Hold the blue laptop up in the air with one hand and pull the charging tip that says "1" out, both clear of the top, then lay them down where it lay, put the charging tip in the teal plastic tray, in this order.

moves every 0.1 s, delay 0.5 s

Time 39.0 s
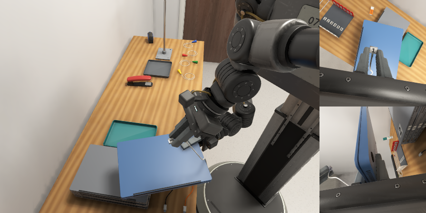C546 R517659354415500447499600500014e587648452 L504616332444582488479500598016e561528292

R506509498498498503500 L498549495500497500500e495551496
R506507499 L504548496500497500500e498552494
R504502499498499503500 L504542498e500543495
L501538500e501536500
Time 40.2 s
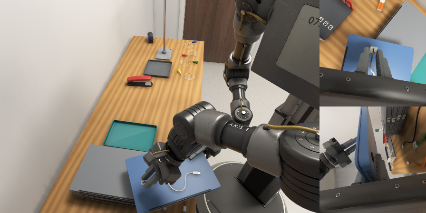C546 R523672353421500438500600500014e586648453 L486660325446582482468500595016e556573293

hold
hold
hold
L500499500500500500511
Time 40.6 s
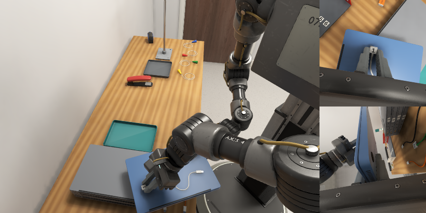C546 R523672353421500438500600500014e586648453 L486668325446582482469500595016e558581294

hold
hold
L501499501
L502492501
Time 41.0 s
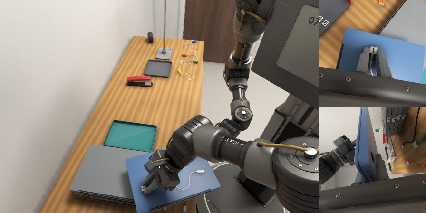C546 R523672353421500438500600500014e586648453 L486669325446582482469500595016e558582294

L503479501
R498497506497501503500 L510470496500500501509
R494496516497502503500 L521468489
R490496529498504503500 L531473481499500502500
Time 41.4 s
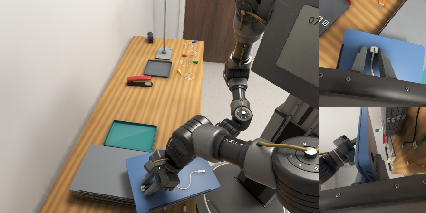C546 R523672353421500438500600500014e586648453 L486669325446582482469500595027e558582294

R486495538498506503500 L537480477499500503500
R484496544498508503500 L540485475499500503500
R483495545498508503500 L542486474499500502500e514489466
R483495546498507503500 L540487474499501502500e514485471
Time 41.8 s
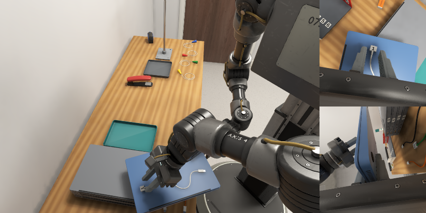C546 R523672353421500439500600500014e586648453 L488662325445582482469500595027e558577291

R483494547498507503500 L538488476499500502500e510479478
R483495547498508503500 L532491480499500502500e507478485
R483495547498508503500 L524493485
R483496546499507504500 L516496490499500501500
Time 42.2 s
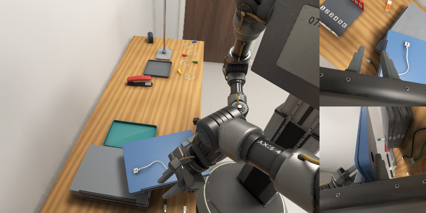C546 R517671368416500445500600500014e586645461 L502653317442579482469500595036e562572276

R482495547499507504500
R483496547499508503500e495487519
R483495547498508503500e495487518
R484497546498507503500e497488516
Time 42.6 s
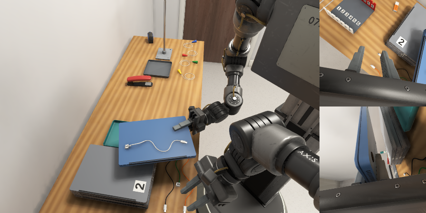C546 R510670387411500455501600499014e586640471 L517647307439577481470499595036e567564266

R484499545499507502500e498488515
R485501545499508500500e498488515
R485502545498508500500e498488514
R485504545498507499500e497488513
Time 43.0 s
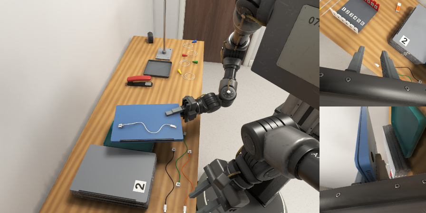C546 R503670406407500464501600499014e585634479 L521646305438576481470500595036e568563264

R485505545499507499500e497488513
R486507543499507498500e496489512
R487508541498507497500e496489511
R488510534498505495500e494489510
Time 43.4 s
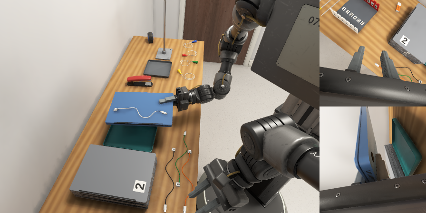C546 R496671425403503474504600499014e583629486 L521647305438576480470500595036e568563265

R490514523497503493500e491490509
R493516512497502493500e492495505
R496512504498501498500e496501499
R499506500499500502500e501505496
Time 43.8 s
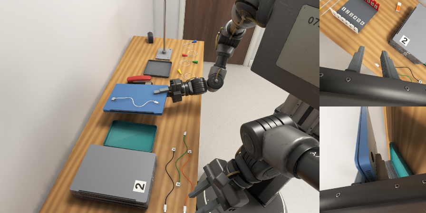C546 R489674443402510484511599496014e581624492 L521647305438576480470500595036e568563265

Re503504497
hold
R501497500500500503500
hold
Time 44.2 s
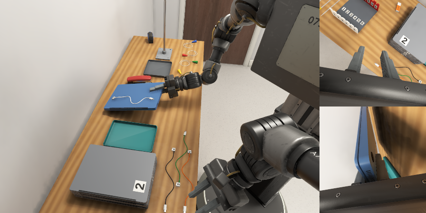C546 R485681454404525489526596492014e576619496 L521647305438576480470500595036e568563265

hold
R499498499502500499519
R497499499503500498538
R497501500503499498500
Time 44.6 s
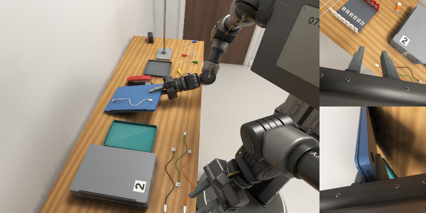C546 R484683454404526489527596492014e576620495 L521647305438576480470500595036e568563265

R496501500503499497540
R495501499503499497532
R495500498503499497536
R496500498503499497500
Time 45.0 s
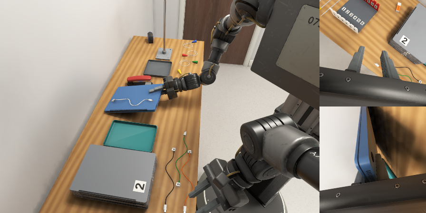C546 R484683454404527489528596494014e575620496 L521646305438576480470500595036e568563265

R495500499503499496524
R495501498503499496500
R496501497503499495500
R505502495503500490500
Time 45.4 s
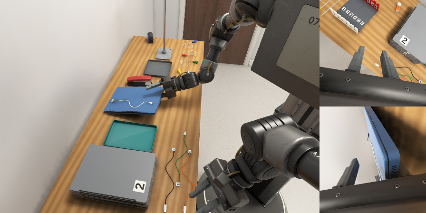C546 R482684454405531489531595498071e573618497 L521646305438576480470500595036e568563265

R515503493503500484500
R522504491502500481500
R522505491502500480500
R518506492502500480500
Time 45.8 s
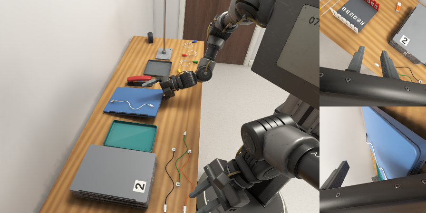C546 R480684454407535489535594502110e570617498 L521646305438576480470500595036e568563265

R512505494502500483500
R511502496502500489500
R513500497501500495500
R517499496
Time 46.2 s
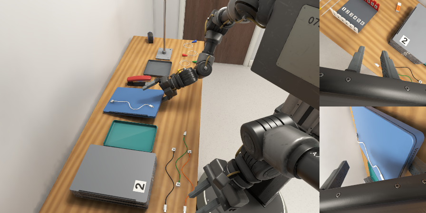C546 R484686451415552490552585505110e566612502 L521647305438576480470500595036e568563265

R520496495500500500460
R516485496500500500460
R508471498500499500460
R499460499503497499460
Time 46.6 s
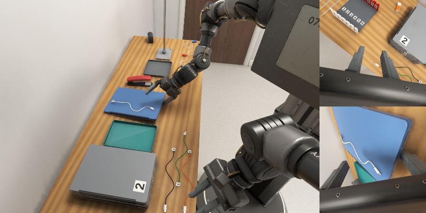C546 R490688448429570492569572508110e559605505 L521647305438576480470500595036e568563265

R493458499507495499460
R484469499511493499467
R476484500514491498500
R471494500516489498500
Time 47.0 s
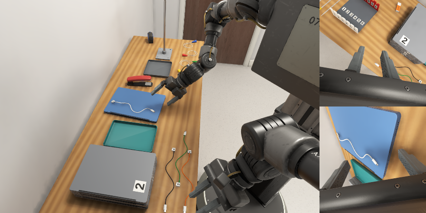C546 R497686447429570492570571508098e564605506 L521646305438576480470500595036e568563265

R470499500516489498500
R471500500516489498500
R472499500516489498500
R473498500515490498500
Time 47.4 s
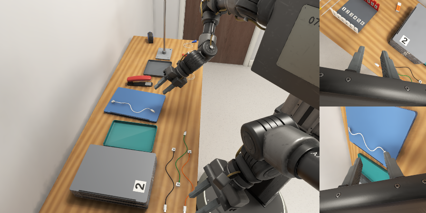C546 R495671447431572494570569518040e556594510 L521646305438576480470500595036e568563265

R472498501515490498500
R471499502516489498500
R472499502516489497500
R473499501516490497500
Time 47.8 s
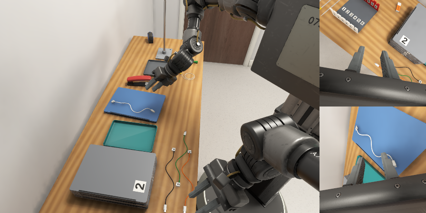C546 R483669446433574500567560544036e536585507 L521647305438576480470500595036e568563265

R472498501516490498500
R472499501516489498500
R472499501516489497500
R472500500515489497500
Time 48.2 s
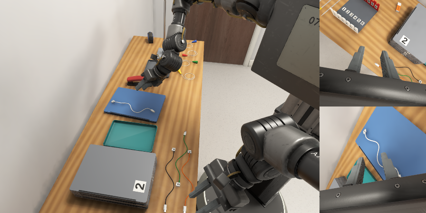C546 R471669447434575507559546566036e522579501 L521646305438576480470500595036e568563265

R471502500515489498500
R471510501515490498500
R472519502513491498500
R480526502508495499500
